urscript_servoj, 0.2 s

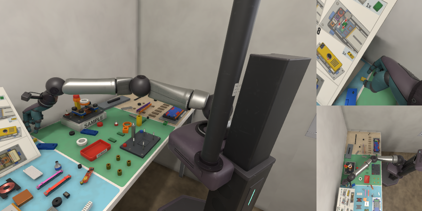R joints -33 86 86 39 -94 53 40, 498 652 64, -17 18 -97, 75 66 -1, 11, tips 15 29 125, 15 65 126, 6 43 74, -10 41 66, -21 39 59. Torso joints 618. Base. Camera -301 518 487, 77 -50 -41, -52 -85 6
servoj([-0.5823, 1.4959, 1.5029, 0.6880, -1.6475, 0.9254, 0.6926])
rq_move(227)
set_thumb([0.015, 0.029, 0.125])
set_index([0.015, 0.065, 0.126])
set_middle([0.006, 0.043, 0.074])
set_ring([-0.010, 0.041, 0.066])
set_little([-0.021, 0.039, 0.059])
set_torso([0.618])
set_base([0.000, 0.000, 0.0000])

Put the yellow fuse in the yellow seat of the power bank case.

servoj([-0.6074, 1.5302, 1.4924, 0.6420, -1.6404, 0.8832, 0.6645])
set_thumb([0.015, 0.028, 0.124])
set_index([0.015, 0.066, 0.126])
set_middle([0.006, 0.044, 0.074])
set_little([-0.022, 0.039, 0.059])
